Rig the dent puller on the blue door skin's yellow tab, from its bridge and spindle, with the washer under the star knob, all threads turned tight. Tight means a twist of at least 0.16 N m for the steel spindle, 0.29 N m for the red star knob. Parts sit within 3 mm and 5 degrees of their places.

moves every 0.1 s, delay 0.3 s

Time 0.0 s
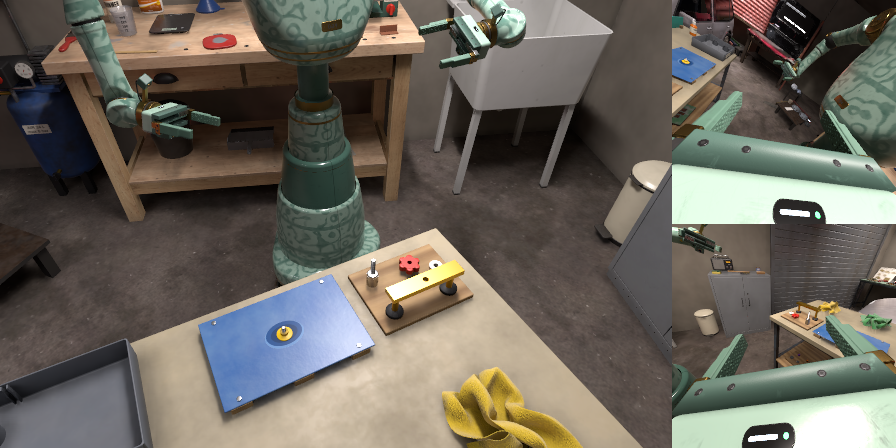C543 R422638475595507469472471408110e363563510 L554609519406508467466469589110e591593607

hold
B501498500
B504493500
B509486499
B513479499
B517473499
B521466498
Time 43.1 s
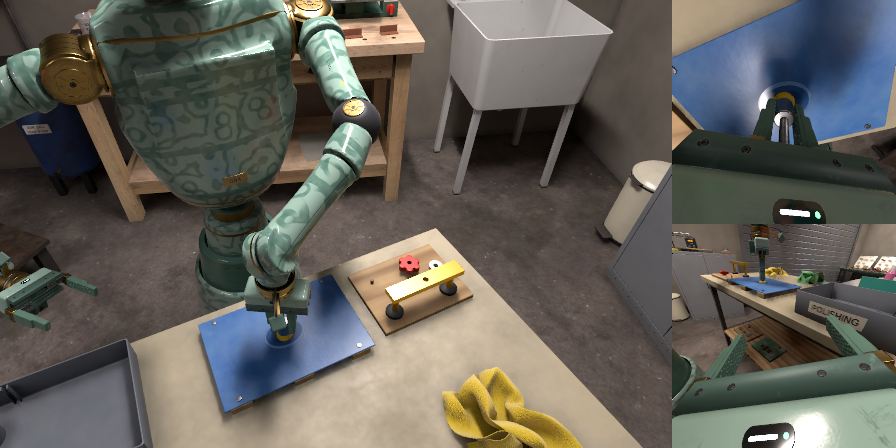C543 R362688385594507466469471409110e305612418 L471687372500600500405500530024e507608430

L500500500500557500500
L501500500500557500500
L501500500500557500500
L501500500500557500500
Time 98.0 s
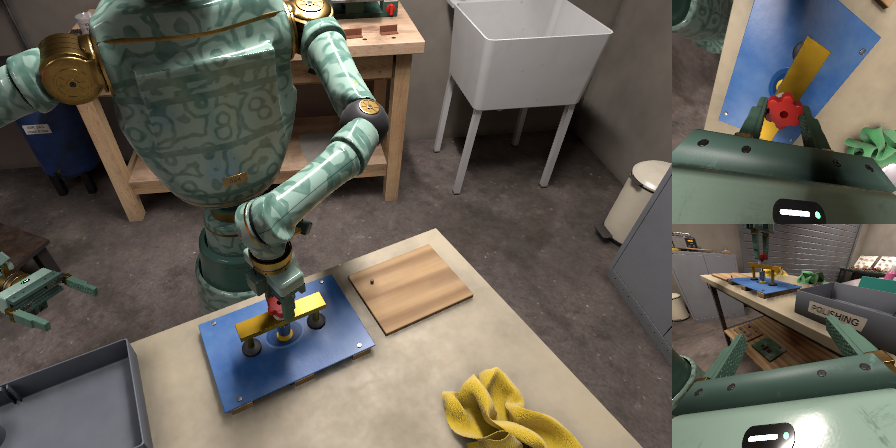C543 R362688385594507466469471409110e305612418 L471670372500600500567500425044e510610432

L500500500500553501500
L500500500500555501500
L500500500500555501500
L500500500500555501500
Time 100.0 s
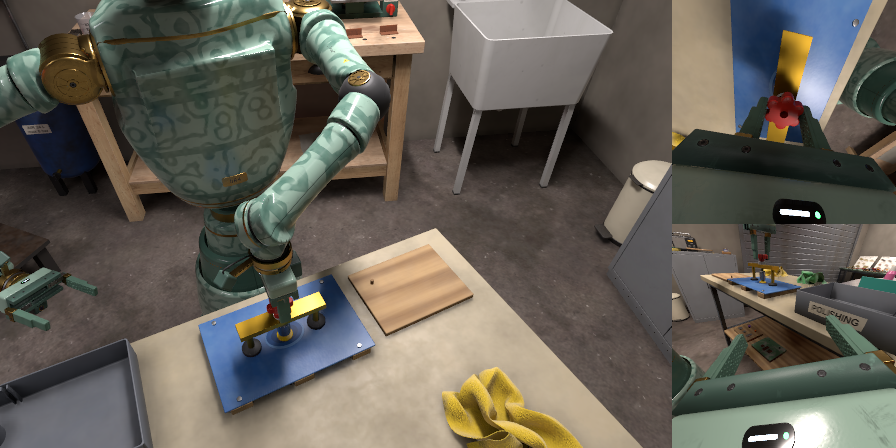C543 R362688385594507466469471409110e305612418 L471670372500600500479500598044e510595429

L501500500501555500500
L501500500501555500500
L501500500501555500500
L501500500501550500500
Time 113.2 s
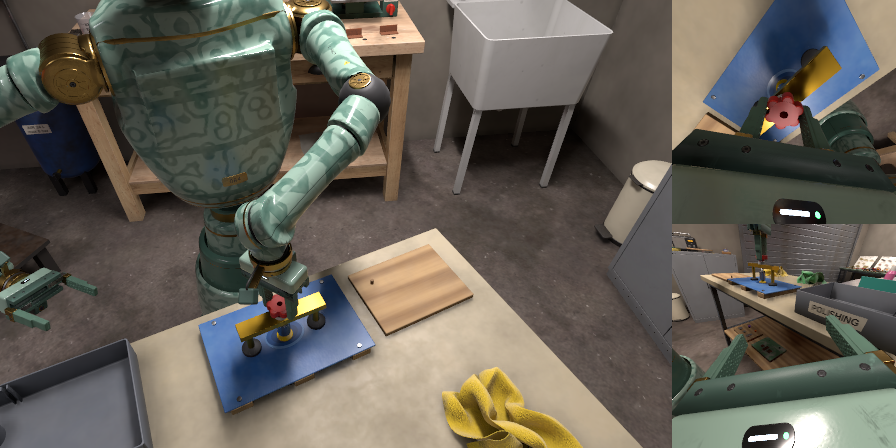C543 R362688385594507466469471409110e305612418 L471671372500600500434500575044e510597430

L501500500501555501500
L501500500501555501500
L501500500501555501500
L501500500501555500500
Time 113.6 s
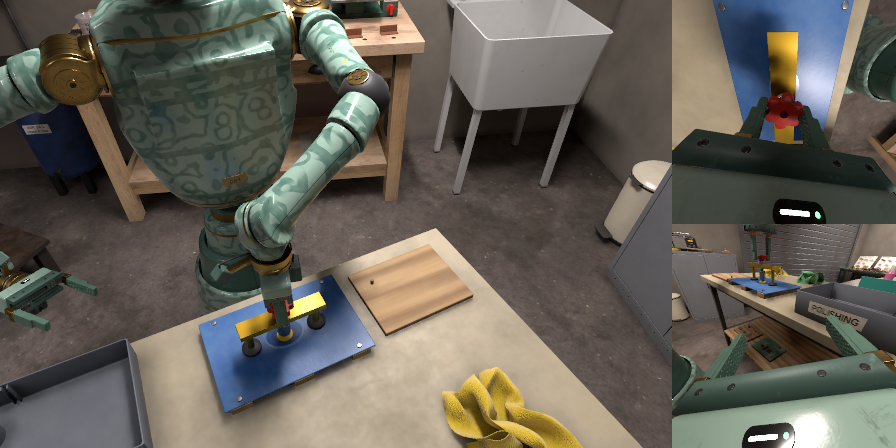C543 R362688385594507466469471409110e305612418 L471671372500600500498500600044e510594429

L501500500501555500500
L501500500501555500500
L501500500501550500500
L501500500501531500500
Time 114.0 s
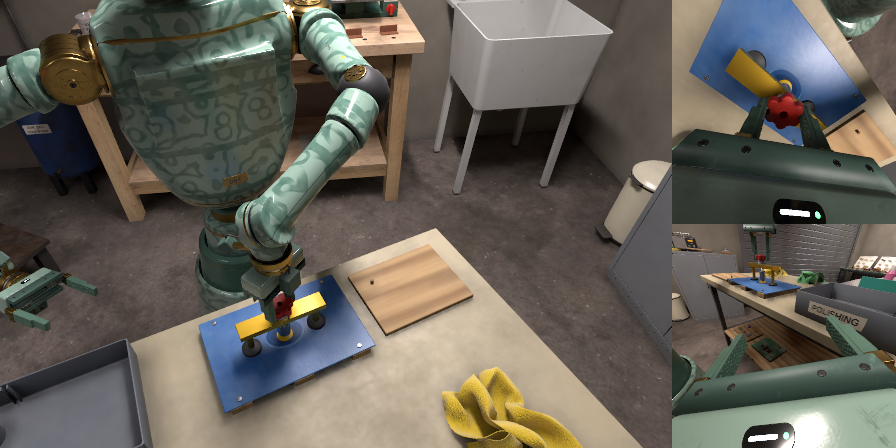C543 R362688385594507466469471409110e305612418 L471671372500600500571501570044e509592429

hold
hold
L501500500501500500516
hold
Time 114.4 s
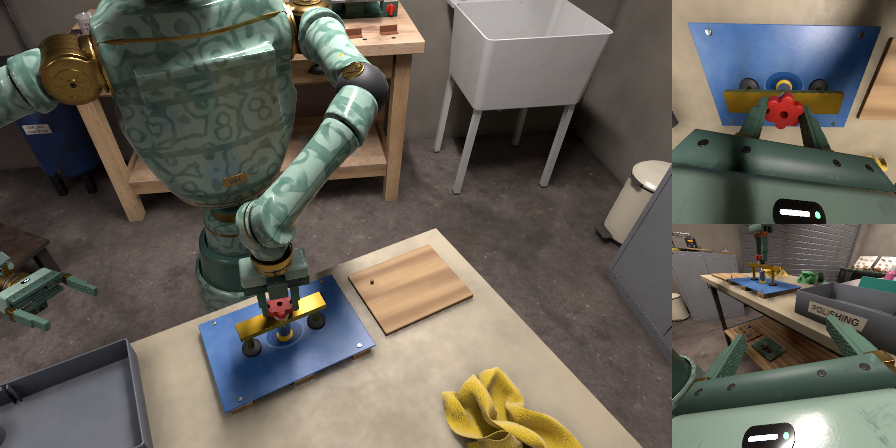C543 R362688385594507466469471409110e305612418 L471671372499600500598501520044e509592429

hold
L500499501500486500500
L500499501500465499500
L500500501500451499500
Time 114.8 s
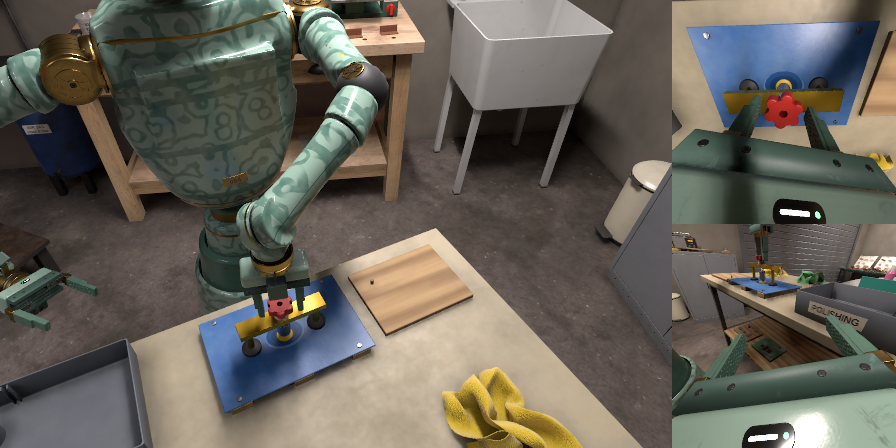C543 R362688385594507466469471409110e305612418 L471671372499600500598501520060e509592429

L500500500500447500500
L500499500500446500500e502506501
L500499500500446500500
L500500501500446499500
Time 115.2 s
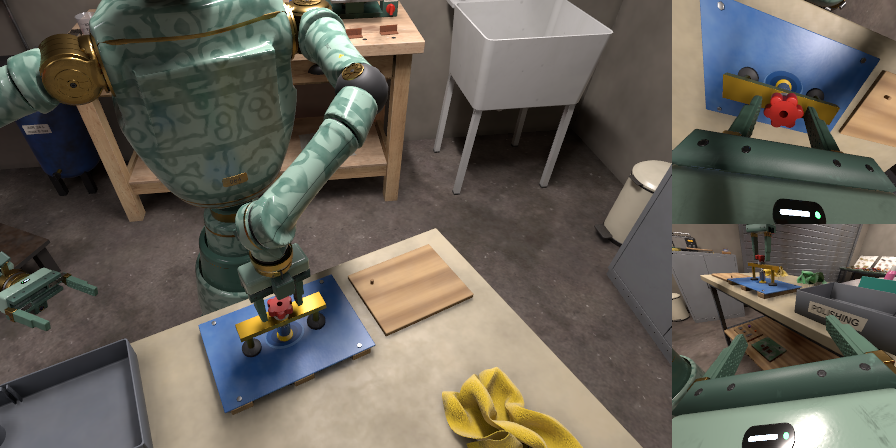C543 R362688385594507466469471409110e305612418 L471671372500600500575500566060e509593429

L500500501500446499500
L500499500500447500500
L500499500500446500500
L500500501500447499500
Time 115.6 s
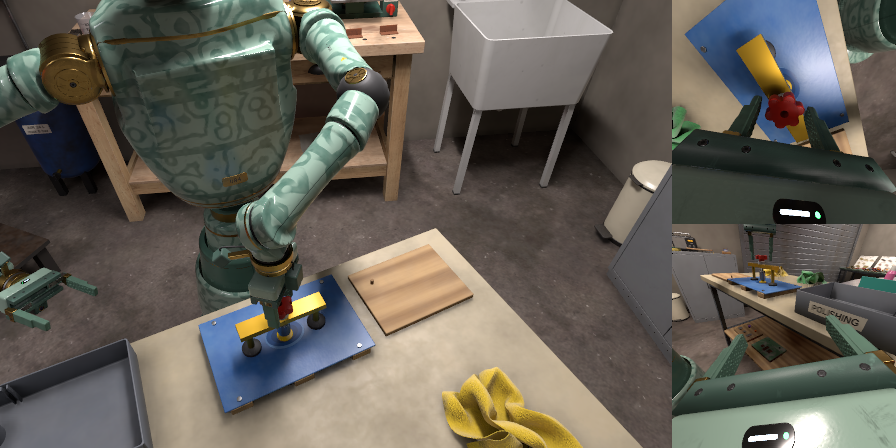C543 R362688385594507466469471409110e305612418 L471671372500600501496499600060e509595429

L499500501500447499500
L500500500499447499500e503509502
L500500500499446500500
L500500501500446500500
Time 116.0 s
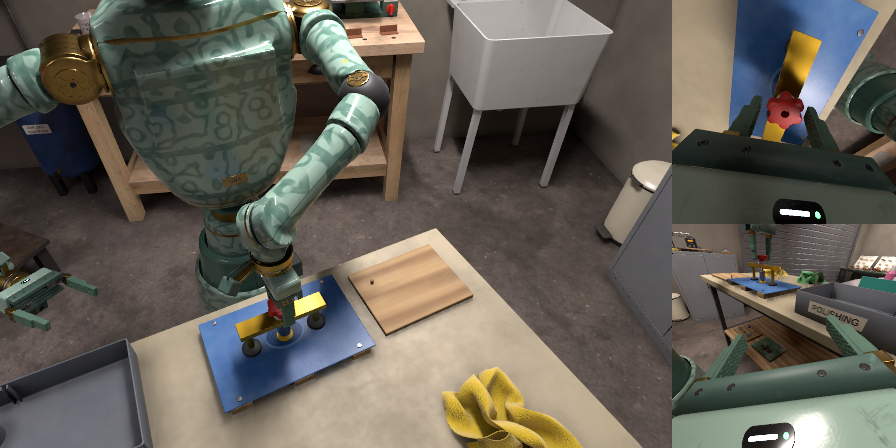C543 R362688385594507466469471409110e305612418 L471671372500600501434499575060e510596429

L500499500500446500500
L500500501500460499500
L500500501500481499500
L500499500500496500500
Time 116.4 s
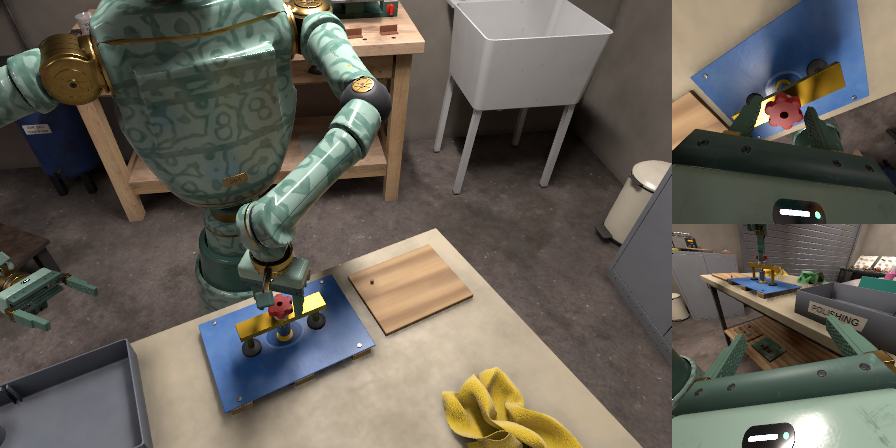C543 R362688385594507466469471409110e305612418 L471671372499600500400499506060e511600430

L500499500500500500460
L500500500500501500460
L500500501500501500460
L500500501500500500490
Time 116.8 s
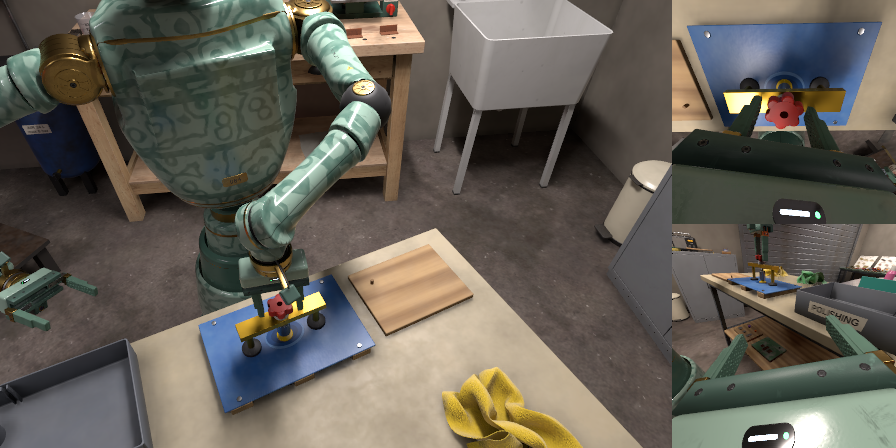C543 R362688385594507466469471409110e305612418 L471671372500600500402500479060e511600430

L500500500500500500490
L500500500500514500490
L501500501500534501500
L501500501500548501500
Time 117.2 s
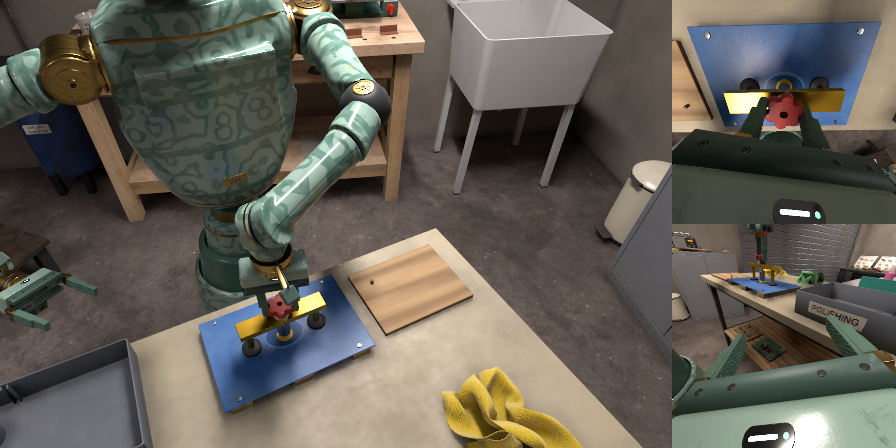C543 R362688385594507466469471409110e305612418 L471671372500600501402500479044e511600430

L501500501500552501500
L501500500500553501500
L501500500500553501500
L501500500500553501500
